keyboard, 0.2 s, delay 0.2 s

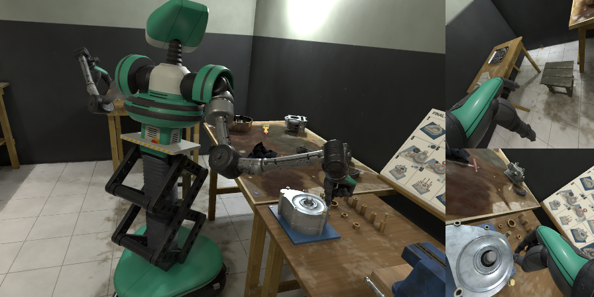R 369 477 741, 0 100 0, 69 0 72, 0, tips 16 40 123, 18 54 125, 6 45 72, -10 40 64, -22 40 57. L -686 356 1649, 0 100 0, -50 0 -86, 96, tips 15 12 123, 21 -106 124, 4 -106 125, -13 -107 122, -28 -104 102. Base. Camera 581, 2 39 92, 100 -6 0

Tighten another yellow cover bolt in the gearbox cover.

R> z5 thumb -1 -8 1 index -1 8 2
